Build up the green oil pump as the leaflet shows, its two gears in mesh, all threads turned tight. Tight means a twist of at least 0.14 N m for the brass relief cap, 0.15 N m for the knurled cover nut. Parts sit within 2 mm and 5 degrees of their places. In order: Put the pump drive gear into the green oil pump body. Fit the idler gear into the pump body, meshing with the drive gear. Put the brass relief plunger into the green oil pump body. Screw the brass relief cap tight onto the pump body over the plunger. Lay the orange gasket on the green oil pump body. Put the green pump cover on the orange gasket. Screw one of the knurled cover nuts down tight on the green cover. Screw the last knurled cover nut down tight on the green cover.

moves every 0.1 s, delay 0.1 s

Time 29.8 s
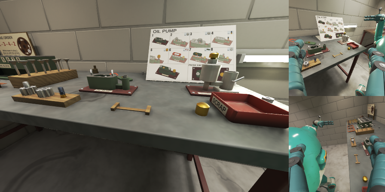C524 R552454270401506508509517598126t500425646i512574647m488574647e618522243 L417469254576507564565492424126t500575645i512426647m488426647e388525174

hold
R500496499e497498504 L500496500e500505511
R500488498501500500500e492492509 L500488499501500500500e499509529
R500480498e489484511 L500481499e499505538
R500476499501500500500e489479509 L500476499501500500500e498496539
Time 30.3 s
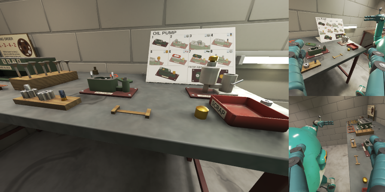C523 R559445274400506507508515598126t500425646i512574647m488574647e623516250 L424461256576506565565493425126t500575645i512426647m488426647e395522182

R500475499e490478506 L500475499e497491536
R501480501e489481502 L500479500e500489532
R501488503499500500500e486487496 L500487502499500500500e507491526
R500499504498500500500e490496495 L500497503498500500500e507497520
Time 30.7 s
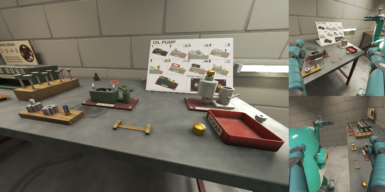C524 R555450270401506509510515598126t500425646i512574647m488574647e614521248 L420465255577505563563493423126t500575645i512426647m488426647e389534198

Re496501498 L500502502e502500511
hold
hold
L500499500
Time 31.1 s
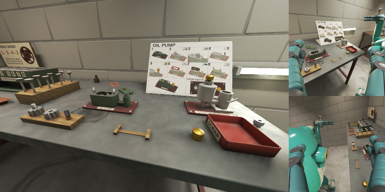C523 R553450271400506507508516598126t500425646i512574647m488574647e610520247 L418465254576506564565492424126t500575645i512426647m488426647e390533201

R500499501500500499500 Lt500496500i500504500m500504500
R496500504500500497500 L501499503500501501500t500488500i500512500m500512500
R490501509500501493500 L503499506500503501500t500488500i500512500m500512500
R481502518500501486500 L505499511499506501500t500490500i500511500m500511500
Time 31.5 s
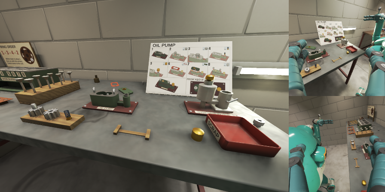C523 R551450272401510507509516598126t500425646i512574647m488574647e610519248 L418465255577507563564492423116t500567646i512434647m488434647e389533201

R475505527499502480500 L507499516499508502500t500493500i500511500m500511500
R474510534500505475500 L510500521499509503500t500495500i500511500m500511500
R478516538501508472500 L512500522499509504500t500495500i500511500m500511500
R488520540502512470500 L513500521498509505500t500494500i500511500m500511500
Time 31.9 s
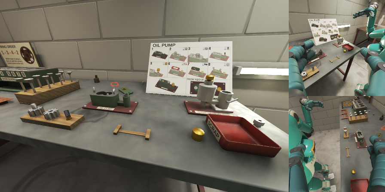C523 R541455284410541513519512598126t500425646i512574647m488574647e616503257 L422465262584511553554493416093t500558646i512448647m488448647e385530209

R499522540503515470500e509453513 L514501521498509505500t500492500i500511500m500511500
R514521541504517471500e508457507 L515502522498508505500t500492500i500511500m500511500
R526520541504518472500e515453494 L515503521498508506500t500491500i500512500m500512500
R538517537504519474500e517455486 L516504520497508507500t500491500i500512500m500512500
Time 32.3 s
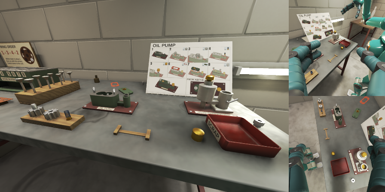C523 R544465303441574532542494591126t500425646i512574647m488574647e621483263 L428466272589519541542494410071t500549646i512461647m488461647e381525219

R546512532505519476500e517458480 L517504519497507507500t500491500i500512500m500512500
R551507527505519479500e514466479 L517506519497506508500t500491500i500513500m500513500
R554503522505518481500e511475480 L516507519497506508500t500489500i500513500m500513500
R555500516504517483500e511474476 L516508518497506509500t500488500i500506500m500506500
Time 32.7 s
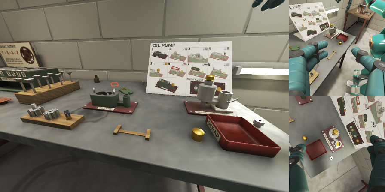C523 R566470317480585549560471574126t500425646i512574647m488574647e628465255 L436469280590531529533494406046t500538646i512475647m488475647e377518229

R556499510504517485500e511472471 L516510517497505509500t500487499i500505499m500505499
R553496505504515487500e509477472 L515511516497504510500t500486499
R546496502503513490500 L514512516497504510500t500497499i500505499m500505499
R533496500502509493500 L512512516497504511500t500492497i500509498m500509498
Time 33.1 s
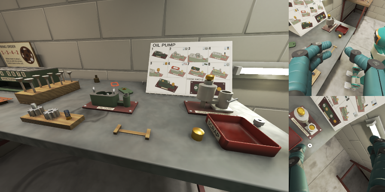C523 R590469321511583555568454557126t500425646i512574647m488574647e632454244 L442473287587545520526493404024t500523645i512482646m488482646e375511238

R520498500501505496500 L511514516497503511500t500498500i500501500m500501500
R508499500500503498500 L509516515497502511500t500490498i500504499m500504499
R502499500500501499500 L507517514497502511500t500500501i500496501m500496501
L505517514497502512500t500500501
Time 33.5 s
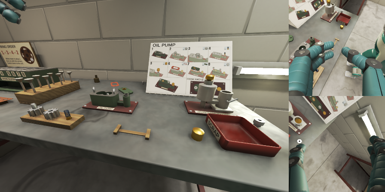C523 R598468321519582554570449551126t500425646i512574647m488574647e633451239 L447481294579560513522492403013t500516644i512487645m488487645e374503246

L504518514497501512500
L501519513497500513500t500501501
L498519513498500513500
L495519513498500513500
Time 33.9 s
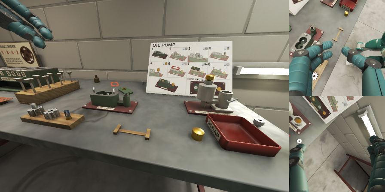C523 R598468321519582555569449551126t500425646i512574647m488574647e633451239 L448489300566575509522491403018t500518645i512483646m488483646e374497253

L493520512497499513500e497482505
L490520512497499513500e493477502
L486519511498498513500e494480502
L483520511498498513500e494480501
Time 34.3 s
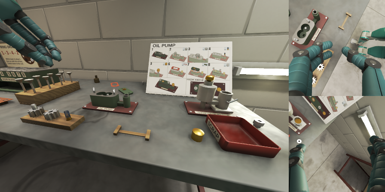C523 R598468321519581555569449551126t500425646i512574647m488574647e633451239 L444499305550586506525492403019t500519646i512483646m488483646e373490255

L481518511498498514500e495480502
L478517510498497514500
L476517508498496513500e497487500
L473515508498496513500e495482498
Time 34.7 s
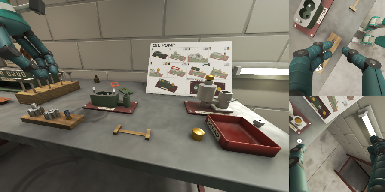C523 R598468321519582555569449551126t500425646i512574647m488574647e633451239 L434507310531595504530494405019t500519646i512483646m488483646e372483256

L471514507498496513500e496486498
L471513505498496512500e497489498
L471511504498497511500e496484496
L471509503498497511500e496486496
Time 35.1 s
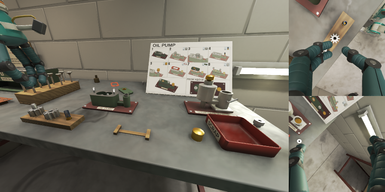C523 R598468321519582555569449551126t500425646i512574647m488574647e633451239 L421513313513599502537497407019t500519646i512483646m488483646e370477255

L474507502499496509500
L482505501499497506500
L488502501499498504500
L495501500500500502500
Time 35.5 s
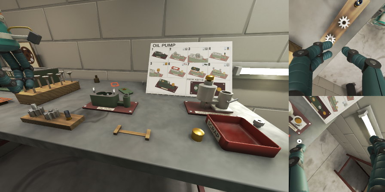C523 R598468321519582555569449551126t500425646i512574647m488574647e634451239 L411516314501600500541500409019t500519646i512483646m488483646e369473254

hold
hold
hold
L500503503
L499506507
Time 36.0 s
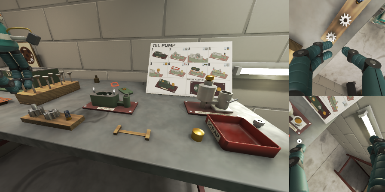C523 R598468321519582555569449551126t500425646i512574647m488574647e633451239 L410516313500600500541500409019t500519646i512483646m488483646e368472254

L498510509
L497513508499500500500
L498516505
L499517502
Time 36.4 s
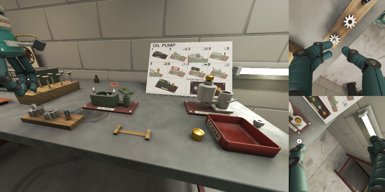C523 R598468321519582555569449551126t500425646i512574647m488574647e633451239 L409520317500600500541500409019t500519646i512483646m488483646e370475255

L500516500
L500515500
L500516500
L500515500
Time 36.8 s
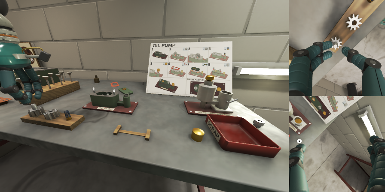C523 R598468321519582555569449551126t500425646i512574647m488574647e634451239 L409527317500600499541499409019t500519646i512483646m488483646e370478255

L500511500
L500507500
L500504500
L500501500
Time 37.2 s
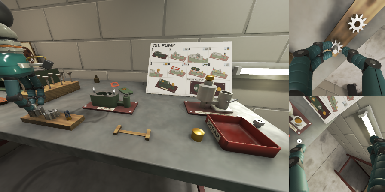C523 R598468321519582555569449551126t500425646i512574647m488574647e634451239 L409533317500600499541499409019t500519646i512483646m488483646e370480255

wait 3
L499499500
L499499500501500500500
hold
hold
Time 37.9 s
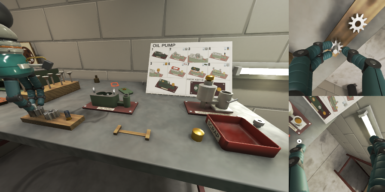C523 R598468321519582555569449551126t500425646i512574647m488574647e633451239 L409533317500600500541500409019t500519646i512483646m488483646e370480254

Lt500495500i500504500m500504500
hold
Lt500495500i500505500m500505500
Lt500495500i500505500m500505500
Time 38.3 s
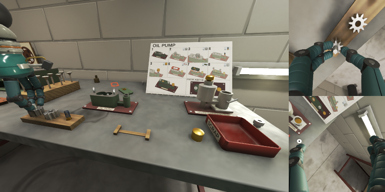C523 R598468321519582555569449551126t500425646i512574647m488574647e633451239 L409533317500600500541500409013t500515646i512485646m488485646e370480254

Lt500495500i500505500m500505500
Lt500495500i500505500m500505500
Lt500499500i500505500m500505500
Li500505500m500499500
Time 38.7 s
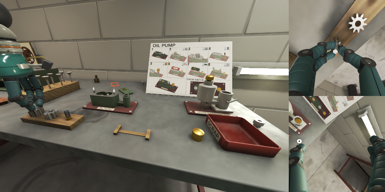C523 R598468321519582555569449551126t500425646i512574647m488574647e634451239 L409533317500600500541500409003t500511646i512491647m488490647e370480254

Lt500496498i500501499m500502499
Lt500494497i500502498m500504498
Lt500495498i500501499m500503499
Lm500503499
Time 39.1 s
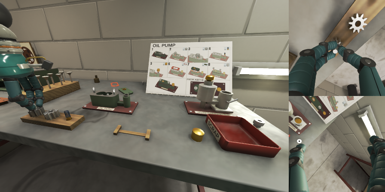C523 R598468321519582555569449551126t500425646i512574647m488574647e634451239 L409533317500600500541500409001t500510645i512492646m488491647e370480254

hold
hold
L499499500
L499496500
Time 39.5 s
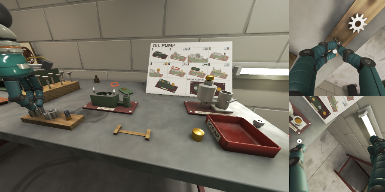C523 R598468321519582555569449551126t500425646i512574647m488574647e633451239 L409533317500600500541500409001t500509645i512492647m488491647e370480254

L500492500
L502487501
L509478505
L518469510500501500500
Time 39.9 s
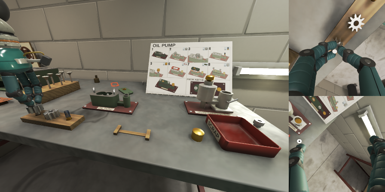C523 R598468321519582555569449551126t500425646i512574647m488574647e634451239 L409528318500600500541500409001t500509645i512492647m488491647e370478255

L530464517500502500500t500496499e518485529
L540464522500503500500i500503499m500504499e525475536
L545470525500503501500t500495498e530472538
L547478526500503501500m500504498e535481537
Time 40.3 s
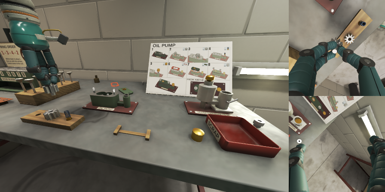C523 R598468321519581555569449551126t500425646i512574647m488574647e634451239 L424513326500600500538500407001t500509646i512492647m488491647e377472266

L547489526500503500500e538488534
L546495526501503500500e539489530
L542501524501503500500e537494525
L536506520
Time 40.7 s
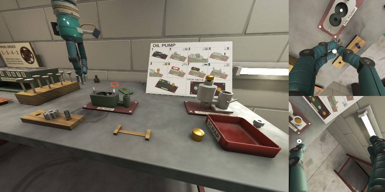C523 R598468321520581555569449551126t500425646i512574647m488574647e634451239 L444509337499600500534500406000t500509645i512492647m488491647e394465281

L523515513500502500500
L512522506
L504521502
L501515501501500499500
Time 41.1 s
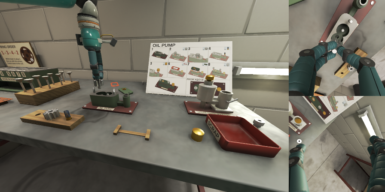C523 R598468321519582555569449551126t500425646i512574647m488574647e633451239 L453516342499600499531500405000t500509645i512492647m488491647e404467287

L500508500
hold
hold
hold
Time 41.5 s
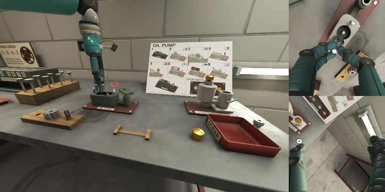C523 R598468321519582555569449551126t500425646i512574647m488574647e634451239 L453519342500600500531500405000t500509645i512492647m488491647e404469287

L500499498502500500500
L501500497505500500500
L501502496505500500500
L501504496504500500500
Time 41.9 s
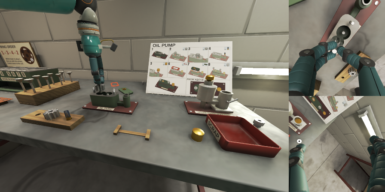C523 R598468321519582555569449551126t500425646i512574647m488574647e633451239 L453520341500600505531505405000t500509645i512492647m488491647e402469286

L500507498503500500500
L500509500
L500510500
L500510500
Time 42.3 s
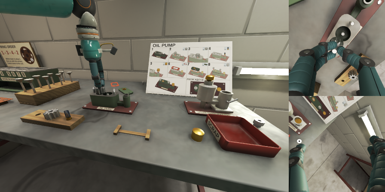C523 R598468321519582555569449551126t500425646i512574647m488574647e634451239 L454523341500600508531508405000t500509645i512492647m488491647e400471285

L500510500
L500509500
L500507500
L500504500
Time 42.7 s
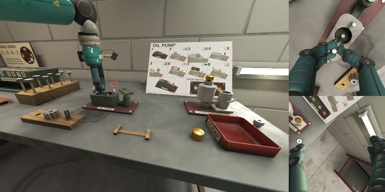C523 R598468321519582555569449551126t500425646i512574647m488574647e634451239 L454527341500600508531508405000t500509645i512492647m488491647e400473285

L500502500
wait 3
Lt500497499i500502499m500503499
Lt500502499i500497499m500498499
Lt500508500i500492500m500493500
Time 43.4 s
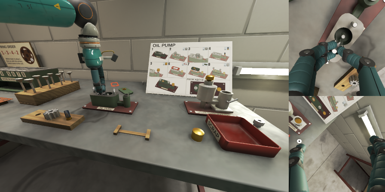C523 R598468321519582555569449551126t500425646i512574647m488574647e634451239 L453528341500600508531508405000t500509645i512492647m488491647e400474285

Lt500510500i500491500m500492500
Li500492500m500492500
Li500496500m500496500
hold
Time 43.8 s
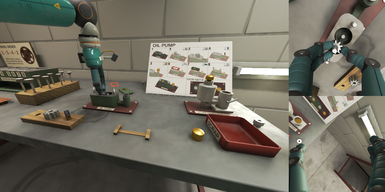C523 R598468321519582555569449551126t500425646i512574647m488574647e634451239 L454528341500600508531508405017t500518645i512484646m488483646e400474285

hold
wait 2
L500492500t500509500i500491500m500491500
L499485499t500512500i500488500m500489500
L495482495499501500500t500510500
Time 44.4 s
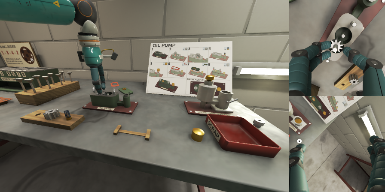C523 R598468321519582555569449551126t500425646i512574647m488574647e634451239 L454526341500600508531508405028t500523645i512478646m488478646e400473285

L489485489499502500500m500495500
L479490481498505500500
L469497472497507500500
L464500466497509500500
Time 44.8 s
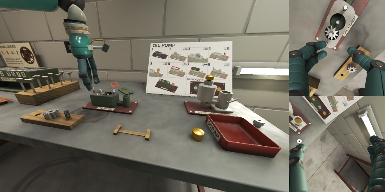C523 R598468321519582555569449551126t500425646i512574647m488574647e633451239 L447520334500600506526506404043t500531645i512471646m488471646e394470281

L463500464497509501500
L463502465496508501500
L467504469496508500500
L476508478497506500500
